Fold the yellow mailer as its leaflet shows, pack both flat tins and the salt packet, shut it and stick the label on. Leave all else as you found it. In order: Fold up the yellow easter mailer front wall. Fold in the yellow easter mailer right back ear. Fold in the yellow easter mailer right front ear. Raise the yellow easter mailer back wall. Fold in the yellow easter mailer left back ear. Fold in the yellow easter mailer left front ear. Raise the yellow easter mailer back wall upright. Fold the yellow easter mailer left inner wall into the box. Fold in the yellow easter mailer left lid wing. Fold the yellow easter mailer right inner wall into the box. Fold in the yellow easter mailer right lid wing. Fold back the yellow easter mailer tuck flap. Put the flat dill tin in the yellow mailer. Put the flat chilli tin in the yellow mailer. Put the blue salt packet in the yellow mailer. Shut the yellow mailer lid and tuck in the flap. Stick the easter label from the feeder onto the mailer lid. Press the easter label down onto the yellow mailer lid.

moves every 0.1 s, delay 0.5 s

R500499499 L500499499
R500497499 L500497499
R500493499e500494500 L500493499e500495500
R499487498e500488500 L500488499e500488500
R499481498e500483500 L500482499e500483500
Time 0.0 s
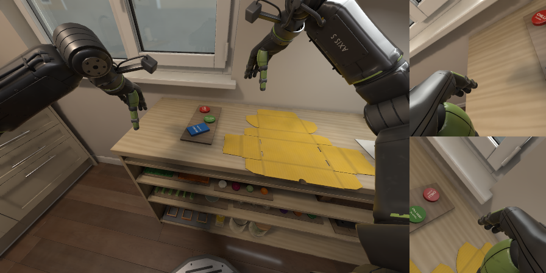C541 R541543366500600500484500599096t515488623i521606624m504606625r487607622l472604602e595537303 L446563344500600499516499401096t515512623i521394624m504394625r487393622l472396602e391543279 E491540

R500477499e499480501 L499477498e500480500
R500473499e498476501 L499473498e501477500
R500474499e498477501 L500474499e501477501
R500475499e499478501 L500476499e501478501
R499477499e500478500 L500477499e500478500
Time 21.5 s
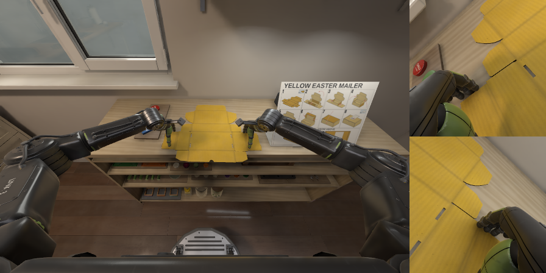C549 R552636358500600492501508600091t515494624i521599625m504601625r488600621l472599604e608581284 L454637361500600493499493400091t515506624i521400625m504399626r487400622l472401605e394576289 E500549

L496501492
hold
L499501498
Rt500502500i500498500m500498500r500497500l500505498 Lt500498500i501503500m500503500r500502500
R498496499499498500500t500505500i500495500m500499500r500495500l500504498 L498491497501500499500t500488500i501512500m500512500r500512500l500507503
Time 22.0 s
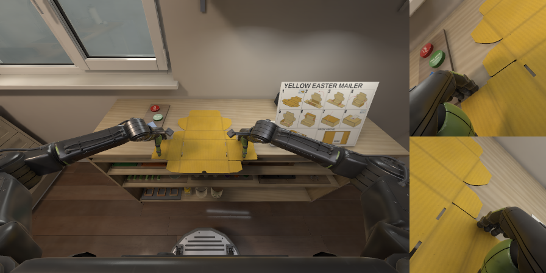C549 R544636345501600493501507600091t515494624i521599625m504601625r488600621l472599604e609583282 L446637348500600493499493400090t515506624i520401625m504401626r488400622l472401605e385575279 E500549

R495488501498497500500m500501500r500495500l500502499 L497477496504501498500i500512500
R492482503499495500500t500504500i500495500m500501500r500495500l500499501 L497473494510501496500t500489500i500512500m500512500r500511500l500507503
R490483503499494500500t500504500i500495500r500495500 L496481489515501494500t500489500i500512500m500512500r500512500l500512502
R488487502499492500500t500505500i500495500r500495500 L496488486517502493500t500489500i500512500m500512500r500512500l500516501
R485491502498491500500i500495500r500495500 L496490486517502493500t500490500i500512500m500512500r500512500
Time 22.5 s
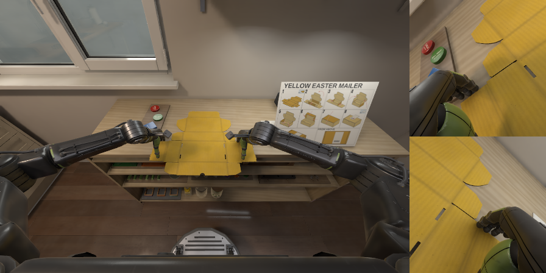C549 R543636345501600493501507600090t515494624i521599625m504600625r488599621l472601604e608583282 L445637347500600493500493400089t515505624i521401625m504401626r487400622l472401605e384575279 E500549

R484494502498490500500t500504500i500495500r500495500 L496490487517502492500t500491500i500512500m500513500r500512500l500511500
R484495502498489500500t500504500i500495500r500495500l500499500 L496490487518502492500t500491500i500505500m500506500r500510500l500506500
R484495502499489500500t500504500i500495500r500495500 L496491487518502493500t500490500i500505500m500506500r500506500l500506500
R484494502499490500500t500504500i500495500r500495500 L496491487517502493500t500497499i500503499m500502499r500503500l500505500
R483495501498490500500t500504500i500495500r500495500l500502499e490495510 L498494484517503494500t500499500i500501500l500501500
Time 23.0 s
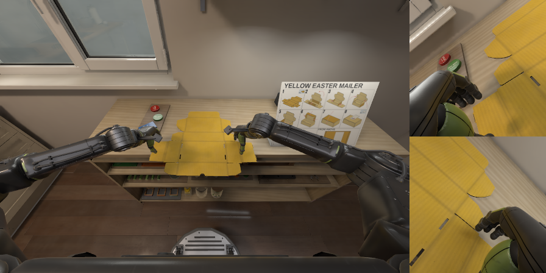C549 R538629346502599490489510599077t515502624i521590625m504600625r488591621l472602604e606580287 L444627344510598516497516401048t515486625i521423625m504422626r488421622l472420609e375573265 E500549

R483496501499490500500t500504500i500495500r500495500l500506497 L501499481518503495500t500495498i500503499m500502499l500502500
R481498501499489500500t500504500i500495500r500495500 L504504477519503495500t500500501i500500501m500501500
R479500500499489500500t500504500i500495500r500495500 L507506475519503496500t500496499i500502500e500509489
R476502499500490500500i500495500r500495500 L507507474519503497500t500501501i500499501
R473505498500491500500t500503500i500495500r500495500 L508508474519504497500t500499500i500501500
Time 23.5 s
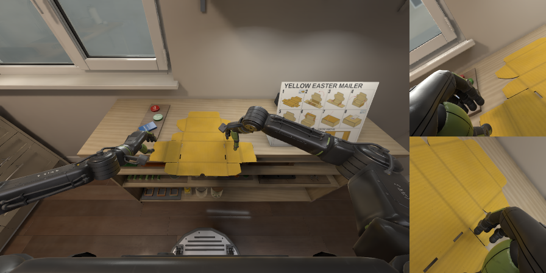C549 R530627347504599488472513595069t515507624i521583625m504600625r488584621l472601604e602580291 L442622339522588543498544410027t515475625i521432625m504432626r488432622l472429609e370572252 E500549

R473507497500491500500t500503500i500495500r500495500 L508509474519504497500i500499500
R475507497500492501500t500503500i500495500r500495500 L507508474519504497500i500500499
R478508497500493501500t500503500i500495500r500495500 L508508474519504497500
R480508498500493500500i500495500r500495500 L509509474519504497500
R487509498501495500500t500503500i500495500r500495500 L520512476518504497500
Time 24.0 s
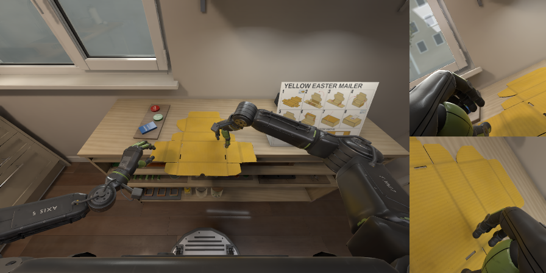C549 R519627348507599487454515587060t515513624i521575625m504600625r488576621l472607601e594579296 L444624328531567567498571430023t515473624i521434625m504434625r488433622l472431609e369576244 E500549

R495510499i500495500r500495500 L534516480517503498500i500500501
R501510499t500503500i500495500r500495500 L545519484516503499500
R502509499t500503500i500495500r500495500 L549520485516503500500
R502508499i500495500r500495500 L549520485516503500500
R502509499t500503500i500495500r500495500 L548521486515503500500e544539511
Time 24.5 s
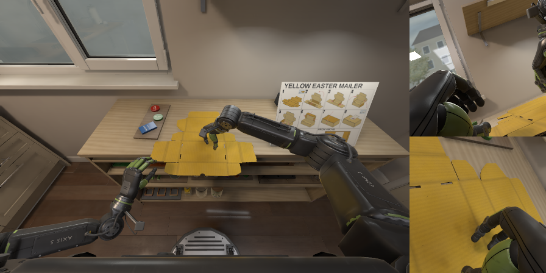C549 R505632347509599487440516579052t515517624i521567625m504600625r488568621l472607601e584583300 L449629313541535584499592462024t515473624i521434625m504434625r488433622l472431609e375591241 E500549

R502510498t500503500i500494500r500495500e499500500 L534514499511502500500
R502512498t500503500i500494500r500495500 L515505516
R503514498t500503500i500494500r500495500 L502500527
R503515498t500503500i500495500r500495500 L499500528499501500500
R503515497t500503500r500496500 L499500520
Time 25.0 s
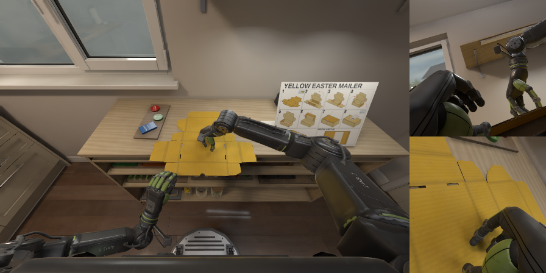C549 R503635348508599490440513579043t515521625i521559626m504598624r488560622l472607601e584585300 L473638305546508588499600492024t515473624i521433626m504434625r488433622l472431609e396616246 E500549

Rt500504500 L500499509
Rt500504500
Rt500504500
Rt500504500
Rt500504500
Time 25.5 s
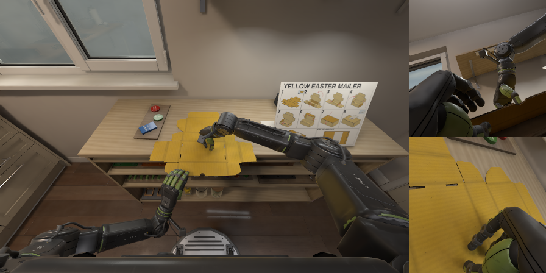C549 R503636349506600492439510579034t515525625i521552626m504596623r488553622l472607601e584585300 L479641314548501588500600499024t515473624i521434626m504434625r488433622l472431609e402618252 E500549

L500501501
Rt500504500 L501501502
Rt499504500
L501500501
Rt500504500
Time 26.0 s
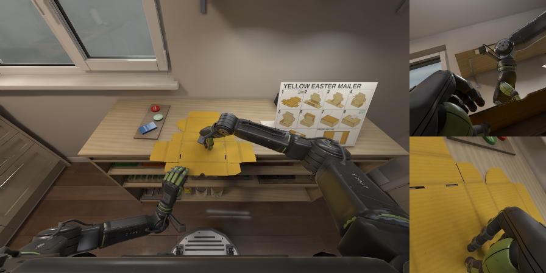C549 R503636349506600493439509579027t515531625i521550626m504595623r488551622l472607601e584585300 L479641315548501588499600499024t515473624i521434626m504434625r488433622l472431609e401618253 E500549

Rt500504500
Rt500504500
Rt500504500
Rt500505500
Rt500503499i500498499m500496502r500512500l500498501
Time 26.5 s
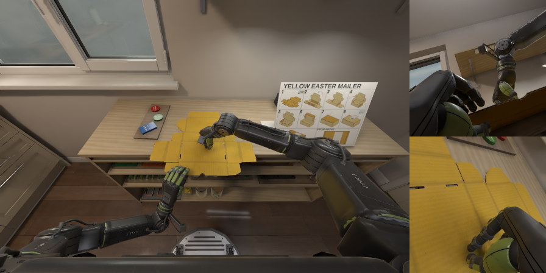C549 R503636349506600493439509579022t515536625i521550626m504595623r488551622l472607601e584585300 L480641316548501588499600499024t515473624i521434626m504434625r488433622l472431609e402618253 E500549

Rt501511495i499494497m500493502r500513500 L500498501
Rt502520491i499488495m500490502l500498501 L500489503497500500500
Rt502511496i499493498m500493503l500501499 L501481504493500500500
Rt501501500i499497499m500496503l500502499 L501479505488500500500
Rt502498500i499498499m500497503 L500480505483500500500
Rl500501499 L500481507482500500500
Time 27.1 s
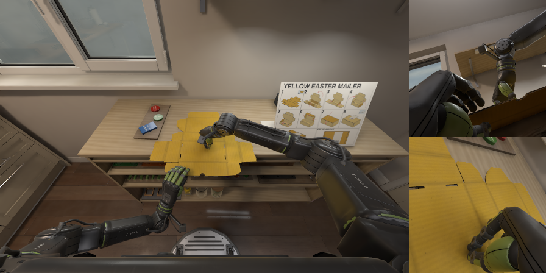C549 R503636349506600493439509579018t515540625i521551626m504595623r488556622l472606601e584585300 L480641316548501588499600499024t515473624i521434626m504434625r488433622l472431609e402618253 E500549

Rt502501499l500499501 L501481509482500500500t500496499
L501482511482500500500t499493499
Rl500501500 L501483514482500500500t499490499
Rl500499500 L501484517482499500500t499487498
Rl500498501 L501485519482499500500t500485498
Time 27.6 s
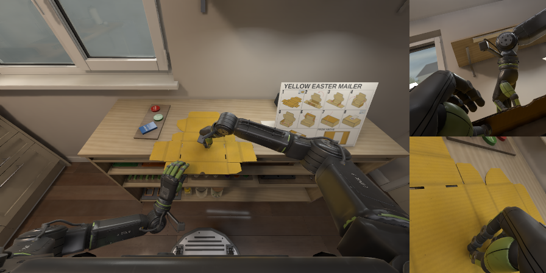C549 R503636349506600492439510579015t513542623i521551626m503593624r488564622l472607601e584585300 L480633318548520585499597477028t515477625i521434626m504434625r488433622l472431609e393611250 E500549

L501487520483500500500t500482497e494488516
Rl500498501 L501490522483500501500t500481497e496487521
Rl500498501 L501493524482499501500t500481496e498486523
L501495525482499501500t500482496
Rl500498501 L501499527483499501500t501483496
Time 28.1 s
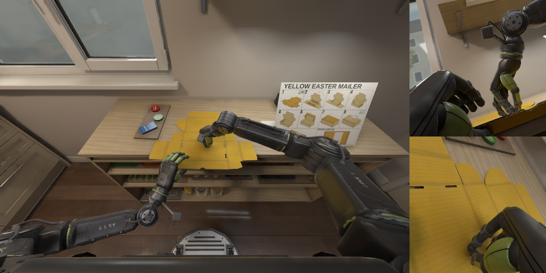C549 R503636349506599491440511579015t514541623i521550625m504592625r488564622l472605602e584585300 L480627323548549573499583445033t515482625i521434626m504434625r488433622l472431609e387605251 E500549

Rl500499501 L501502529484500501500t501484496
Rl500499501 L500508531485500501500
Rt502503500i499497499 L499512529486499501500
Rl500501500 L499510518t499495499
Rl500499500 Lt498497500
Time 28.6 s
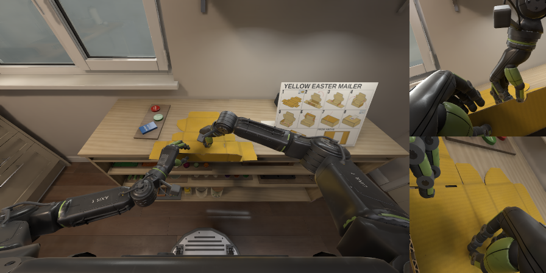C549 R503636349506599491440510579015t514542623i521551625m504592624r488564622l473598606e584585300 L480625332548571552499560420025t515474624i521434626m504434625r488433622l472431609e386598263 E500549

Ri500497499 L499505506499498501500t498498500
Rt501502499l500502499 Lt497500500
Ri500497499l500492503 L500505506500499501500t497501500
Rl500492503 Lt497502500
Lt497503501
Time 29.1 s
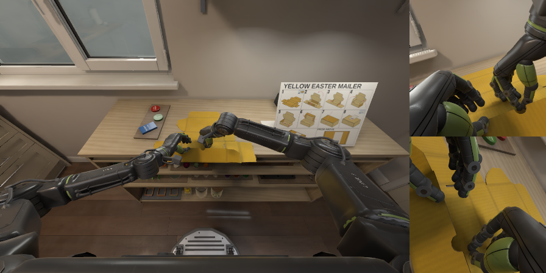C549 R503636349506600493439510579016t514542624i521551626m503594623r488564622l472596606e584585300 L481627342548580535498541409016t517465623i521434626m504434625r488433622l472431609e387593271 E500549

Rl500498501 L499506504t496503501
Lt496504501
Lt496505501
Rl500501499 Lt496506501
Rl500502499 Lt495507502
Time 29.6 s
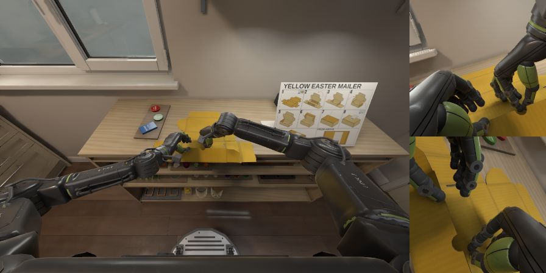C549 R503636349506600493439509579016t514542623i521551626m503594623r488564622l472590609e584585300 L481627343548580535498541409018t516467623i521434626m504434625r488433622l472431609e387593272 E500549

Lt495508502
Rl500503499 Lt495509502
Lt495509501
Lt495510501
Lt494511501
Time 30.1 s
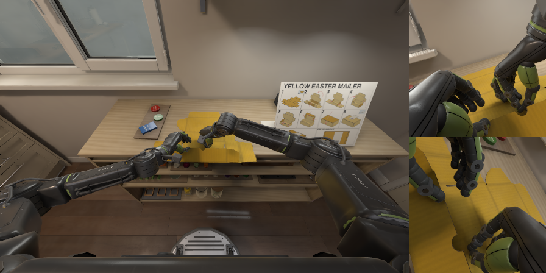C549 R503636349506600493439509579016t513542623i521551626m503594623r488564622l472588610e584585300 L481627343548580535498541409019t516468623i521434626m504434625r488433622l472431609e387593272 E500549

hold
Rt502502500 Lt494512502
hold
Lt494513502
hold
Lt494514501
hold
Lt493514501
L499508500500499501500t493518501i500497500m500497500r500497500l500497500
Rt501497500i500503500m500493503r500501500l499499500 L498505494503499501500t493519501
Rt501488501i501511501m500482503r500504500l500489501 L497502488506499501500t493520501r500498500e496504490
Rt501483501i500512500r500505500l499487500 L497497486508500500500
Ri499514501m501476502r500505500 L498496484508500500500t498501500
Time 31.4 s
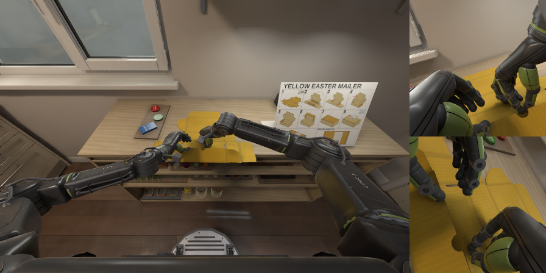C549 R503636349506600493439509579016t514542624i521551626m504594623r488564622l473589609e584585300 L480626343548580536498541409022t516471624i521434626m504434625r488433622l472431609e387593272 E500549

Ri499510500m501474501 L499496484509499500500t500496500
R508512492m501474500l500496499 L500496483510499500500t501492500
R512495491496501498500i500504499m500481499 L501497483511500500500t502490499
R517475490499502500500m500494499 L501499483511500500500t503489499
R524460489506503504500m500504500 L500501483511500500500t503491499
